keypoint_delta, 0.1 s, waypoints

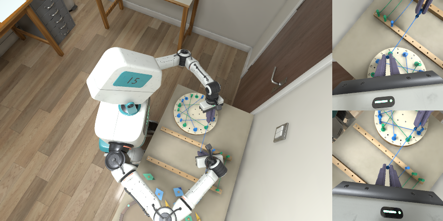R 252 1072 154, -6 92 38, 99 1 14, 13. L 322 1071 358, 16 92 -36, -92 0 -40, 12. Base. Camera 1184, 4 93 36, 100 -5 0

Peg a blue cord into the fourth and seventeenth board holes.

R506500549513499502488499498 L508500547512500505489500495 B500500500
